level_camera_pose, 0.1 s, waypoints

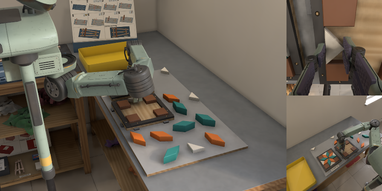R -47 824 1455, 0 100 0, 36 0 -93, 32. Base. Camera 886, -1 49 87, 100 1 0
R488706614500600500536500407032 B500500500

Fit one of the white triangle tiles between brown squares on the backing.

R488708614500600499536499407023
